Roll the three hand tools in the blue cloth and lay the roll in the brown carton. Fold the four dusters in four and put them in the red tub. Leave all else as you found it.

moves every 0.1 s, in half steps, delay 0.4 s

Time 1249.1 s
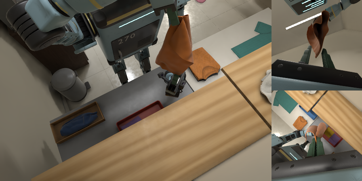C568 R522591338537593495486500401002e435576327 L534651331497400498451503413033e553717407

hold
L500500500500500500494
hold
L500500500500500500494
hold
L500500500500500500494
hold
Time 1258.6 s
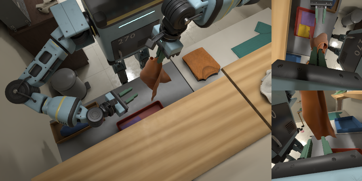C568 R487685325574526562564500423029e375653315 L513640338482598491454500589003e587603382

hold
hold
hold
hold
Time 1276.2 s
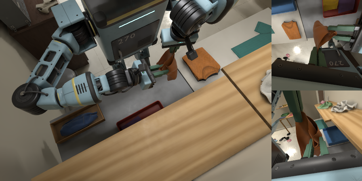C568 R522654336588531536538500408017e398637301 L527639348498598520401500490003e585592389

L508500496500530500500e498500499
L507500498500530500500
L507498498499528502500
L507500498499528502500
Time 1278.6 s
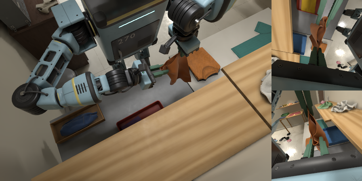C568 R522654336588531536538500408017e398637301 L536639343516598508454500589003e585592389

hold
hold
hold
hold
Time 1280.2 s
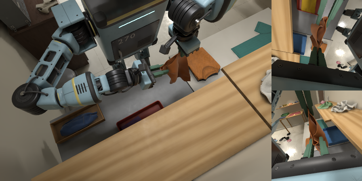C568 R522654336588531536538500408017e398637301 L536639343516598508454500589003e585592389

hold
hold
hold
hold
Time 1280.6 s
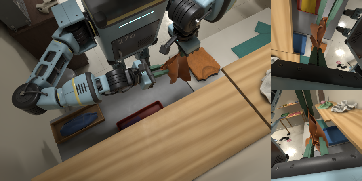C568 R522654336588531536538500408017e398637301 L536639343516598508454500589003e585592389

hold
R503498503500498500494
R505498504
R504500501500500500497
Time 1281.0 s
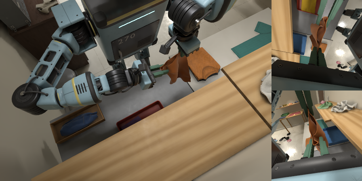C568 R522654336588531536538500408017e398637301 L536639343516598508454500589003e585592389

hold
hold
hold
hold
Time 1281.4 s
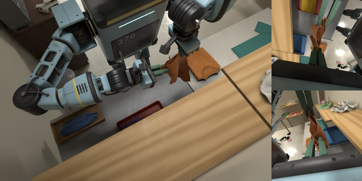C568 R523653337587532537539500408011e399638301 L536639343516598508454500589003e585592389

R500500500500500500496
R500500500500500500509
hold
hold
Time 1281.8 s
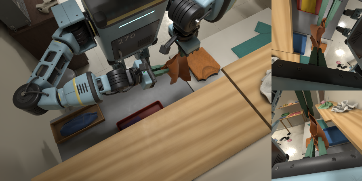C568 R523653337587531537539500408011e399637301 L536639343516598508454500589003e585592389

hold
hold
hold
hold
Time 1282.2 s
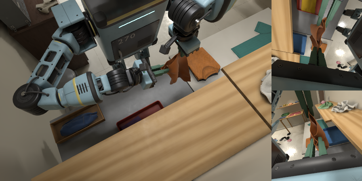C568 R523653337587531537539500408011e399637301 L536639343516598508454500589003e585592389

R500500500500500500496
hold
hold
hold
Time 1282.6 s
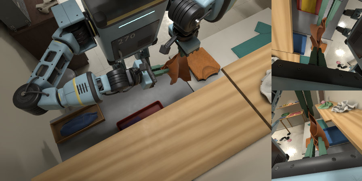C568 R523653337587531537539500408011e399637301 L536639343516598508454500589003e585592389

R500500500500500500497
hold
hold
hold
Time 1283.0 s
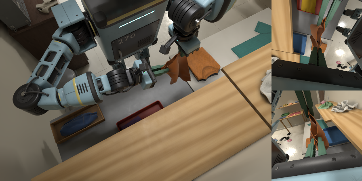C568 R523653337587531537539500408009e399637301 L536639343516598508454500589003e585592389

R500500500500500500497
R500500500500500500504
R500500500500500500504
R500500500500500500504
R500500500500500500504
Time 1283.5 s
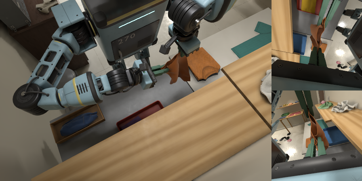C568 R523653337587531537539500408006e399637301 L536639343516598508454500589003e585592389

R500500500500500500504
hold
hold
R481502492494500508500 L487512494494500508500
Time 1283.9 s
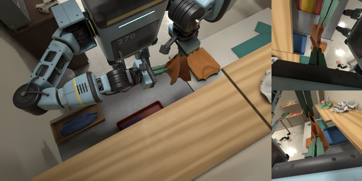C568 R523653337587531537539500408003e399637301 L536639343516598508454500589003e585592389

R461506481488500514500 L472522487487502513500
R454506477486498517500 L466526485486502514500
R453508479486498517500 L464526483484502516500
R456510478486500517500 L467528483484502516500
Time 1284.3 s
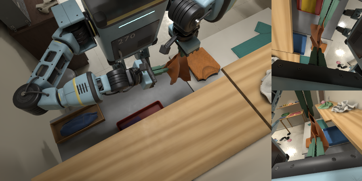C568 R522654337587532537539500408003e399637301 L535639343515599507454500589003e585592389

R457510480486500517500 L467526483486502517500
R457510480486498517500e474482515 L466526485486502517500e507514498
R457510480486498517500 L464526483484502516500
R458510478487500515500 L464524483486502514500
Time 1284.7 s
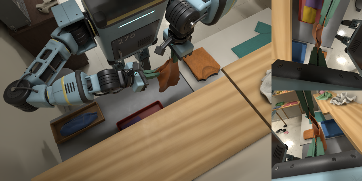C568 R512655332582546533540495408003e391636304 L528645340504600496455505589003e587595388

R460510479488500514500 L464526483487502513500
R460510479487500513500 L464526483488502511500
R457512480487502513500 L462526483488502511500
R459514481487502513500 L462526483488502511500
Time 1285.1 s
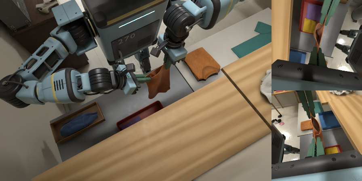C568 R502657327575560528542490410003e385633308 L520650336492599485455510589003e589598387

R459514481488500514500 L462526483488502511500e490508487
R460514482490500512500 L462524483488502511500
R460516482488502511500 L462524483487504510500
R459518484488502511500 L463526482489504509500
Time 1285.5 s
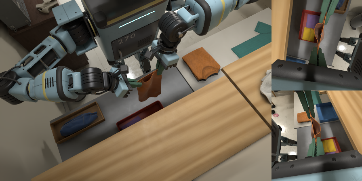C568 R493660322569569521542485410003e379632311 L512656332483596477456514589003e589602384

R460516482488500511500 L460524482489502509500
R460518482487500513500 L459524481488502511500
R463518485490502512500 L462524483488502511500
R476510491494502508500 L476514491
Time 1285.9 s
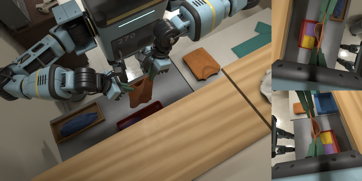C568 R484663319563576514543481412003e374633315 L504662328476592469456519588003e586605380

R493502496
L500500500
hold
hold
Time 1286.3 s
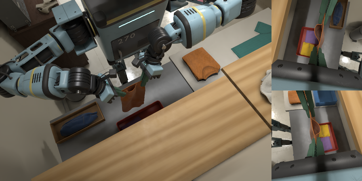C568 R476667315556582508544478413003e369634319 L495667325469587462456522587003e583609375

hold
hold
hold
hold
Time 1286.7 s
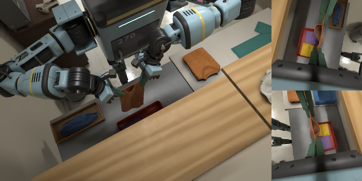C568 R476667315556583507544478413003e369634319 L495667325468587462456522587003e583609375

hold
hold
hold
hold
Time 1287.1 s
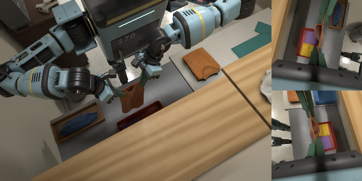C568 R476667315556583507544478413003e369634319 L495667325468587462456522587003e583609375

hold
hold
hold
hold
